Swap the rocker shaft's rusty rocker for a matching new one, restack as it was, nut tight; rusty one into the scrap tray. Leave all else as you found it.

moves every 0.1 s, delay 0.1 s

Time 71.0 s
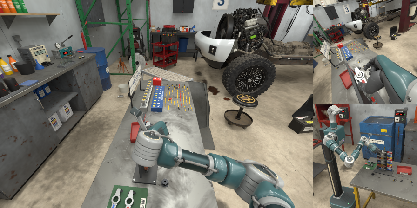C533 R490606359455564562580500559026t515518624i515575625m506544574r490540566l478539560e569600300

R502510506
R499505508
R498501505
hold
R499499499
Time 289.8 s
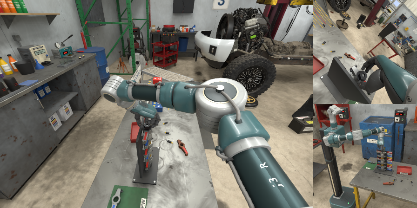C533 R490602364501600500589499545040t515519625i524574626m507573625r490540559l478541552e538540312

R500500499500443500500r500500503l501499506
R499499500500443500500t500501500r500500502
R499499499500443500500r500500502l500500503
R499499499500444500500r500500502e551507489
R499499499500447500500r500500502l500500502
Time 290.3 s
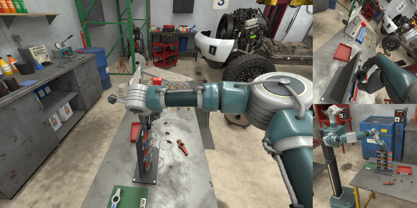C533 R489602364501600500505500600041t515519625i524575625m507574625r490540563l479539559e565539308

R499499499500449501500r500500502l500500501e536513490
R499500499500453501500r500500502
R499500500500458501500
R499500500500461500500
R499500500500461500500
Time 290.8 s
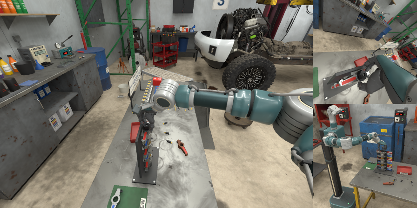C533 R489602364500600500424500565041t515519625i524575625m507574625r490540566l478539560e578547305

R500500500500461500500e498520504
R500500499500460500500
R499499499500456500500
R498500498500452500500e468520515
R498500499500449500500
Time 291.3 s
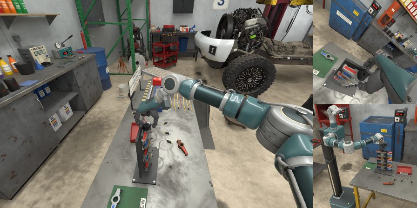C533 R489602364500600499400500499041t515519625i524575625m507574625r490540566l478539560e570558309

R498500498501445500500
R499500497500450500500
R499499497500461499500e446494508
R499499498500476499500
R500499498501490499500
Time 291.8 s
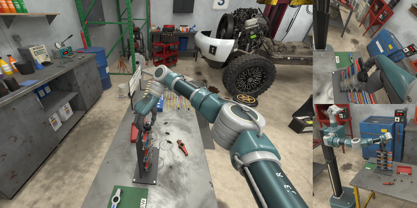C533 R489603363499600499429499430041t515519625i524575625m507574625r490540566l478539560e546560314

hold
hold
hold
hold
Rt500504500i500496500m500497500
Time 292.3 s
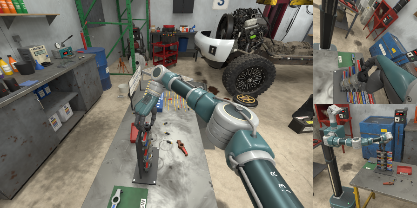C533 R489603364500600500430500429041t515519625i524575625m507574625r490540566l478539560e545559315

Rt500506500i500495500m500495500
Ri500495500
Rt500505500i500495500m500495500
Rt500505500i500495500m500495500
Rt500505500i500495500m500495500
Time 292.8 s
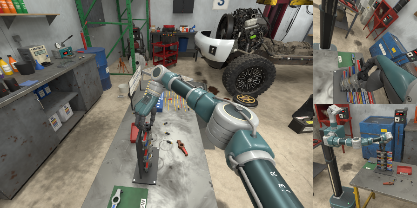C533 R489603364500600500430500429026t515526625i524567626m507567625r490540566l478539560e545559315

Rt500505500i500495500m500495500
Rt499500500i500494500m500501500
Ri500494500m500501500
Rt500512497i499495499m499494498
Rt503528490i498489496m499486495r500500497l501500497
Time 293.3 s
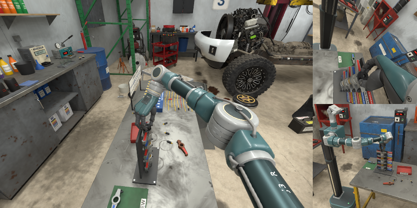C533 R489603364500600500430500429021t515528625i524562626m506566626r490540566l478539560e545559315

Rt503528490i498489495
R499500499500502500500t503529488i498487494m500486494r500500497
R499500499500509500500t503530487i497486494m500484493r500500497l501500497
R499500499500519500500t503532487m499483493
R500499499500536500500t504533485i497484494m499482492r500500497e546503493
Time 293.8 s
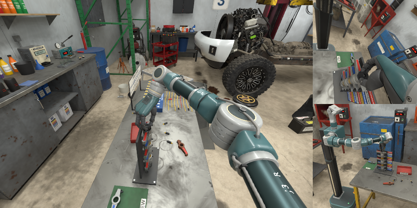C533 R490603364500600500421500439018t516531624i524562625m507566625r491540561l480539555e551560314

R500499500501550500500t504537483i497482493m499480491r500500497l500500498
R500499500501554500500t505540480i497480492m499478490l500500498e554493485
R500499500500553500500r499501498
R500499501500548501500m498477489r499501498l500501499e530474486
R500499501501543501500l500501499
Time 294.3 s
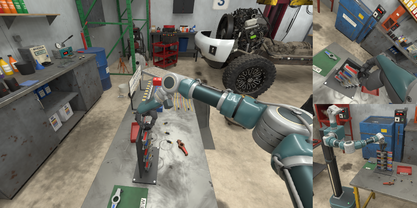C533 R489602364500600500405500532017t516532624i526562625m509566625r490541557l479540552e575554307

R500499500501540500500
R501499500500539500500r500501499l500501499
R501499500500539500500
R501499500501539500500e492485500
R501499500501539500500r500502499l500501499e487496505
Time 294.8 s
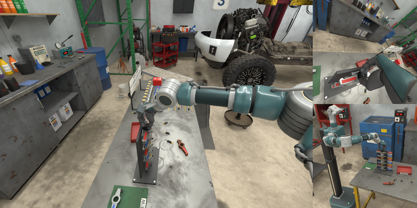C533 R489602363499600500449500586017t516531624i526561625m509566625r490542556l478541551e576540304

R502499501500540500500
R502499501500536499500
R502498500500532499500
R503498500501527499500
R504498500501523499500t510540479m495475488e481493504
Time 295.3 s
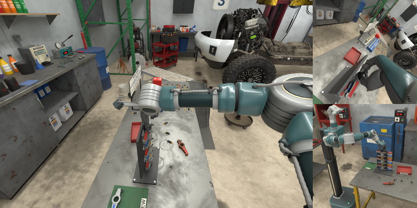C533 R489603363499600500503500600017t511532624i526559625m511567626r490543556l478542551e567538307

R505498500500520499500e483493503
R505498500500519499500
R505498500500519499500t514540479m493474487
R505498500500519499500
R505498499500519499500t516540479
